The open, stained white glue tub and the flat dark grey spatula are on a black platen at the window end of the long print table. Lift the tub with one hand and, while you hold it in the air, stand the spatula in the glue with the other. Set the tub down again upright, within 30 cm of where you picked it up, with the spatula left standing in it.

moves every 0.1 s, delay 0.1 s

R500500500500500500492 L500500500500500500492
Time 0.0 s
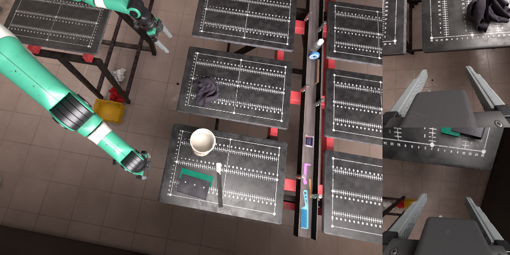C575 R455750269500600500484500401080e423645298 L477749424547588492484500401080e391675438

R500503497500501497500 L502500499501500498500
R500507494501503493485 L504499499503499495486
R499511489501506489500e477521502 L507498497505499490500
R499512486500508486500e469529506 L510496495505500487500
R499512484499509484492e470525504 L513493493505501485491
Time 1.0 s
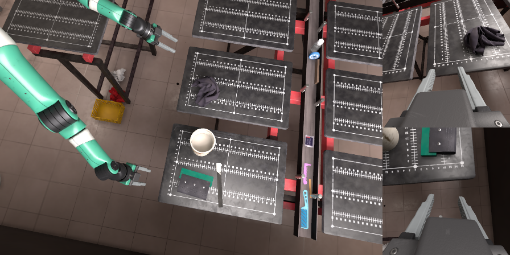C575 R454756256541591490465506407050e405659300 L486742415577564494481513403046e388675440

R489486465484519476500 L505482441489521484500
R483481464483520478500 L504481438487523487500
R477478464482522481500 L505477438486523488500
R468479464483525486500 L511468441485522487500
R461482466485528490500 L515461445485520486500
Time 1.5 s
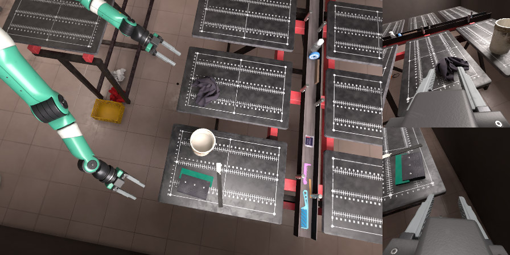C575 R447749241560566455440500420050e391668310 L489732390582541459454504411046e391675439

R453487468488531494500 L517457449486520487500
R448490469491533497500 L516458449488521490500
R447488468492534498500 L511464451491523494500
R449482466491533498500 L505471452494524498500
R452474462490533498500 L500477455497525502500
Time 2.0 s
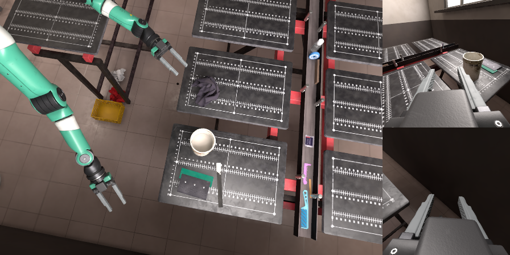C575 R426743226535553422410495457050e386672318 L495715367568519429429498430046e403674433

R453468461490533498500 L498482457501525505500
R451468461492533499500 L497485459506525508500
R449472465497533500500 L496489463510524509500
R447478472503533500500 L496490467514523510500
R448483478508533499500 L497491472517520511500
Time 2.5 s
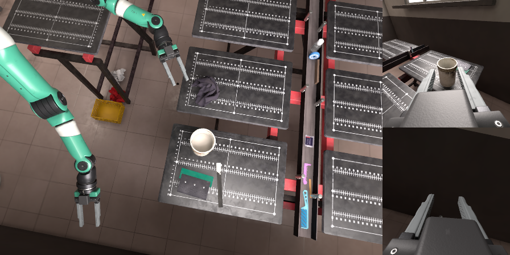C575 R403731211493543410400495505050e389670314 L494708349536528411408493460046e417671428

R451486483512532498500 L498490476521517510500
R455486486516530496500 L499488479524514510500
R460483488519527492500 L501483482527511508500
R465479489520524488500 L503477483528507507500
R470474489519520485500 L503471485527503504500
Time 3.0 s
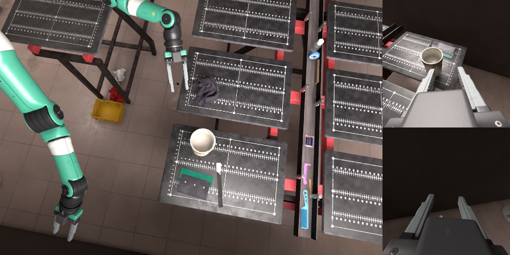C575 R383724204460562433412494547050e391663301 L493702339510560421403488479046e433661418

R475471489518516484500 L502467486524499502500
R481472490514511486500 L501469489519498500500
R486475492510507488500 L500475491514497499500
R492484495 L499485495509498499500
R496492498502501496500 L499493497504499500500
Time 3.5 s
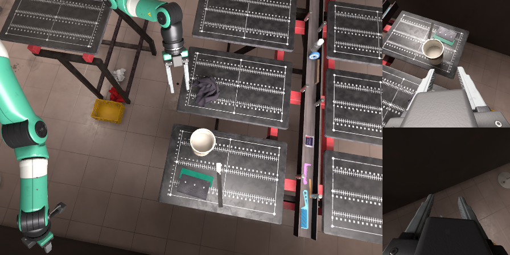C575 R373713200464583457422499563050e387653286 L494690334509582443403494475046e440649405

hold
hold
hold
hold
B500500505
B500500515
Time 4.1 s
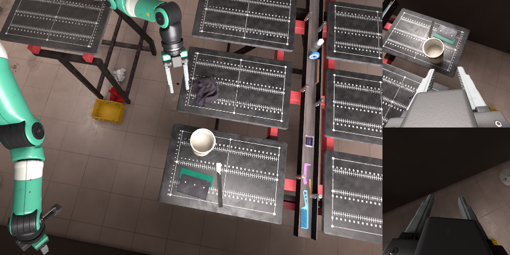C575 R373712199466584458422500563050e386652285 L494689333509583445403494475046e441648403

B500500529
B500500542
B500500554
B500500564
B500500573
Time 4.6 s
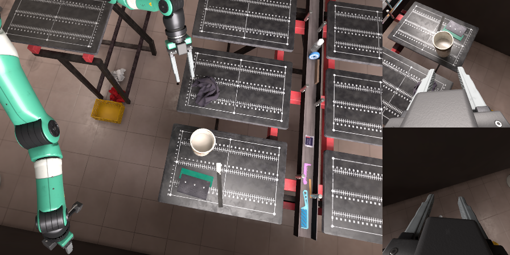C575 R402712200472584453414500551050e402652286 L501689350518583447408494460046e438648411

B500500579
B500500583
B500500584
B500500583
B500500580
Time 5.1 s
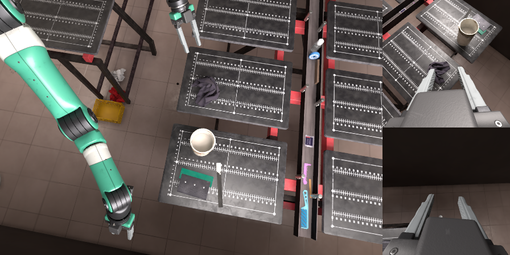C575 R448712210485584447404500528050e424652292 L507689380530583453421494439046e432648422

B500500575
B500500567
B500500558
B500500546
B500500534
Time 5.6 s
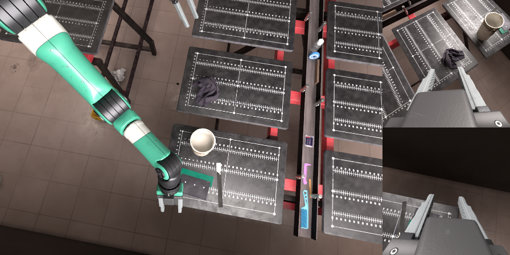C575 R489712229498584445400500504050e447652304 L505689409541583461438494422046e422648432

B500500520
L500500500 B502498508
B509492501
B520482499
B533472499
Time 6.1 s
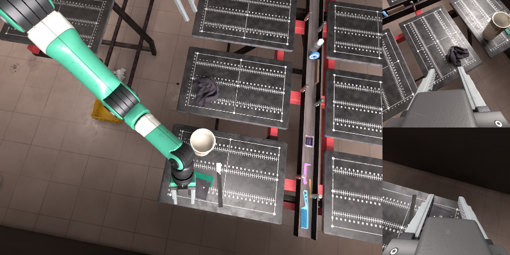C575 R500712234501584445400500499050e456652308 L508689414543583463442494419046e423648434

B542464500
B547460500
B547459501
B544462500
R500500500 B536469500
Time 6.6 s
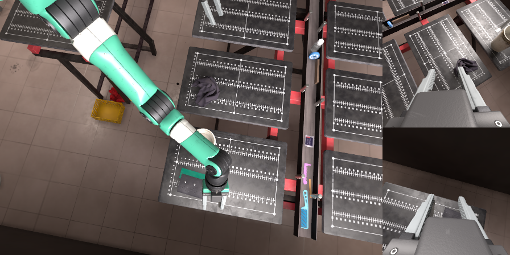C575 R526712229501584445400500499050e479652304 L534688409543583463442494419046e446648430

B525478500
B512489500
hold
hold
hold
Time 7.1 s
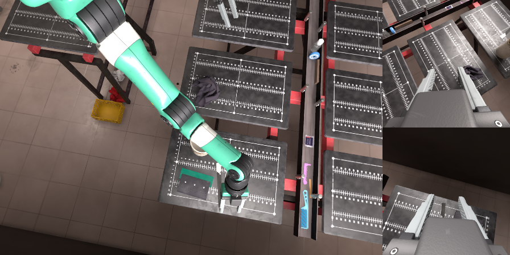C575 R538712227501584445400500499050e494652301 L545689407542583463442494419046e461648427

hold
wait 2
R500502500 L500502500
R500506500e500506500 L500506500e500506500
R500512500e500512500 L500512500e500512500
R500518500e500519500 L500518500e500519500
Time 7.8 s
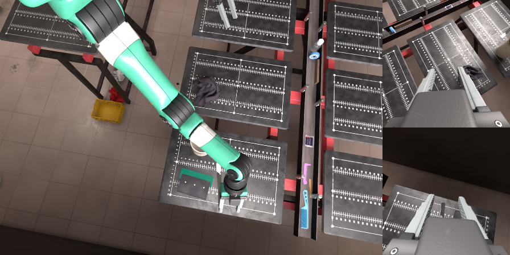C575 R538713227501584445400500499050e493652301 L545690407543583463442494419046e460648427

R500523500e500522500 L500522500e500523500
R500527500e500524500 L500527500e500525500
R500531500e501524499 L500531500e499526500
R500529500e501524500 L500530500e499526500
R500527500e500524500 L500527500e500525500
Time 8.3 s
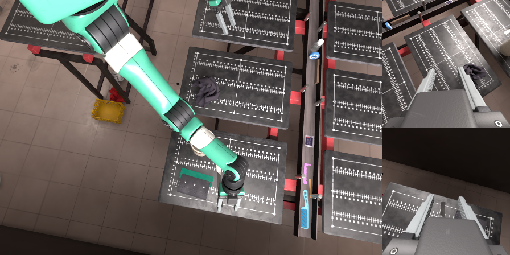C575 R538724227501584445400500499050e493661301 L545701407543583463442494419046e460658427

R500523500e500525500 L500523500e500525500
R500524500e500525500 L500524500e500525500
R500525500e500525500 L500525500e500525500
R500525500e500525500 L500525500e500525500
R500525500e500525500 L500525500e500525500
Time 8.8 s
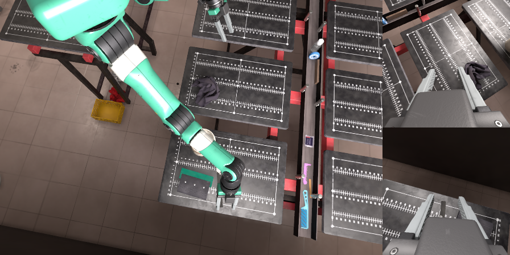C575 R538735227501584445400500499050e493672301 L545712407543583463442494419046e460669427

R500524500e500525500 L500524500e500525500
R500524500e500525500 L500524500e500525500
R500525500e500525500 L500525500e500525500
R500525500e500525500 L500525500e500525500
R500525500e500525500 L500525500e500525500
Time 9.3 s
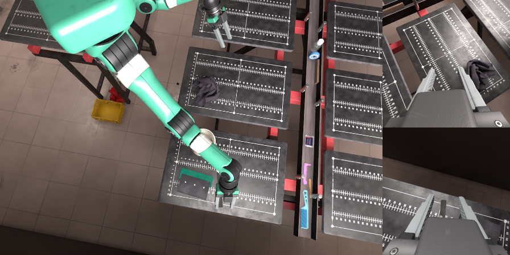C575 R538746227501584445400500499050e493683301 L545723407543583463442494419046e460680427

R500525500e500525500 L500525500e500525500
R500525500e500525500 L500525500e500525500
R500525500e500525500 L500525500e500525500
R500524500e500525500 L500524500e500525500
R500523500e500525500 L500524500e500525500
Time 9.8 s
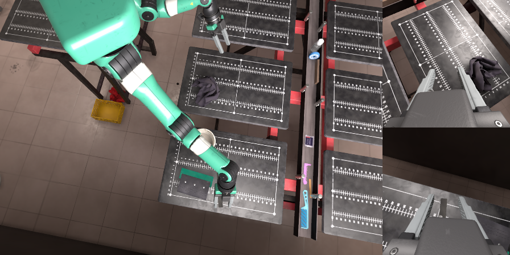C575 R538757227501584445400500499050e493694301 L545734407543583463442494419046e460691427

R500524500e500525500 L500524500e500525500
R500525500e500525500 L500524500e500525500
R500524500e500525500 L500524500e500525500
R500521500e500525500 L500521500e501524500
R500516500e499523501 L500516500e501521500
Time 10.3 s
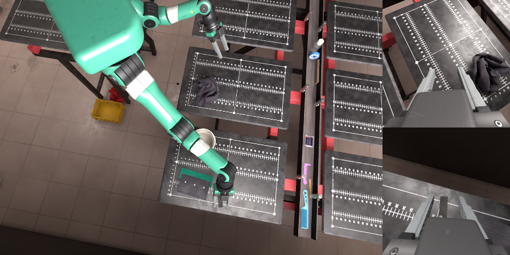C575 R538768227501584445400500499050e493705301 L545745407543583463442494419046e460702427

R500511500e500516500 L500510500e501514500
hold
hold
hold
R500501500
R501503501
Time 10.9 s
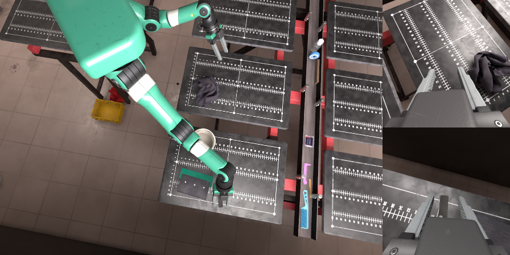C575 R538771227501584445400500499050e493711301 L545748407543583463442494419046e460707427

R502505502
R502507502501500500500
R502507502
R502507501
R502506501501499500500
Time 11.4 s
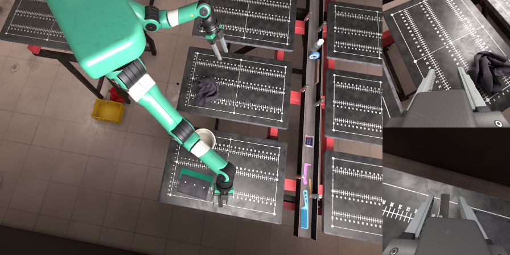C575 R538774227501584446400500499050e494711301 L545748407543583463442494419046e460707427

R502507501
R501506501
R500506501501500500500
R501505501
R501504500
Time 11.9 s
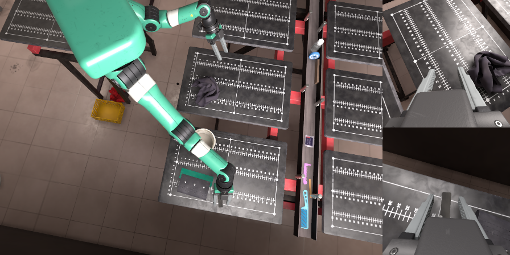C575 R539776228501585447400500498050e495710300 L545748407543583463442494419046e460707427

R500504500
R500503500
R500504500
R500503500
R500504500
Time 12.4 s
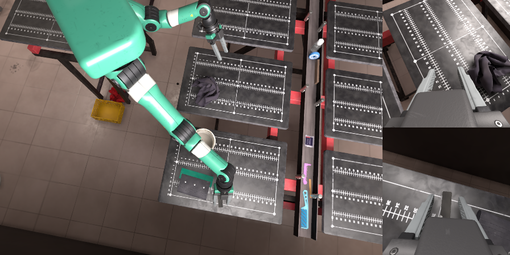C575 R539778228501585447400500498050e495708300 L545748407543583463442494419046e460707427

R500504500
R500504500
R500500500
hold
hold
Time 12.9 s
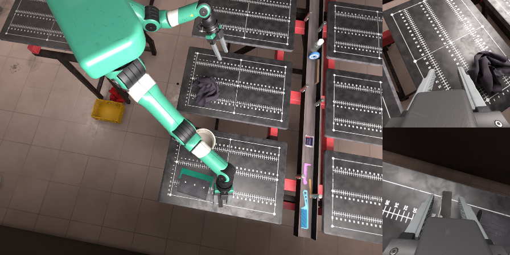C575 R539779228501585447400500499050e496708299 L545748407543583463442494419046e460707427

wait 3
R499500500500500500460
R499500500500500500460
R500500500500500500460
R501500500500500500463
R501500500
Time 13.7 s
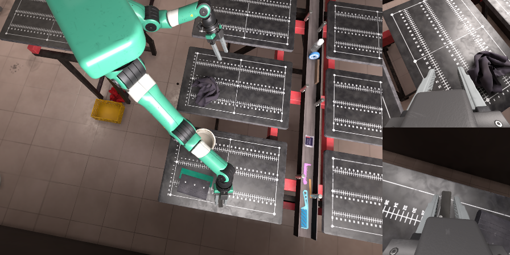C575 R539779228501585447400500498023e495709300 L545748407543583463442494419046e460707427

hold
R500498500
R502490499498500500500
R507479499495500499500 L500500499
R515466500490501496500 L500499497
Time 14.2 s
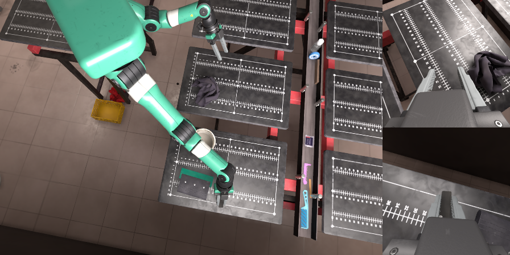C575 R539777228501584446400500498019e495709300 L545748407543583463442494419046e460707427

R521456504484502492500 L501498493500501499500
R525450508478503488500 L501497488500502499500
R525449513475504485500 L502496484500503498500
R523450516473505482500 L501495480500504498500
R519451518474504480500 L501494478499504498500
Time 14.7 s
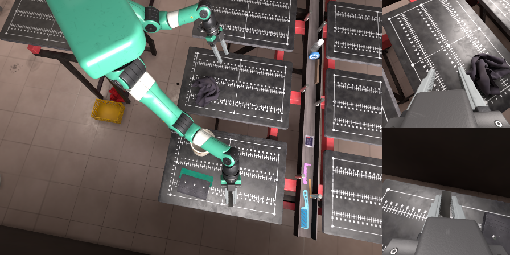C575 R548757231510566426401515500019e493716310 L546747403543582462440495420046e460707425

R515452521475503479500 L501494477499504498500
R511452523476502478500 L501494476499504498500
R508452526476501476500 L501494476499504498500
R505452528477499475500 L500494476499504498500
R502452531477497475500 L499494477499504498500
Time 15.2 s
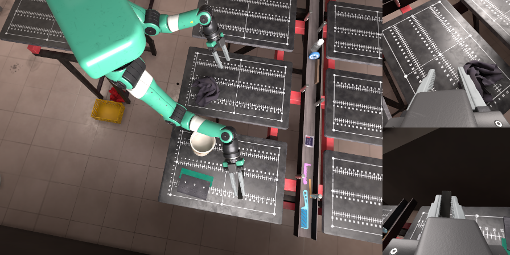C575 R554736240522530407411545493019e487725322 L546745392543580459435496424046e461706421

R499452533478495475500 L499494477500504498500
R498453535479493475500 L499494476500504498500
R496454538479491475500 L499494476499503498500
R495455541480489476500 L498495476499503498500
R494456544480486476500 L497494477499504498500
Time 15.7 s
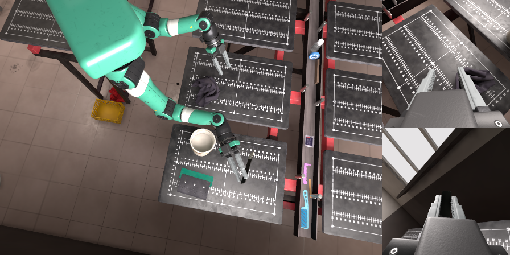C575 R553715255534489407435569468019e476730331 L546742382543579456431497428046e461706417

R493458546481484477500 L497494477499504498500
R493460548482482478500 L497494477499504498500
R492464551483480480500 L497494477499504498500
R492467554483478482500 L496494477499504498500
R492471555484476484500 L496493477499504498500
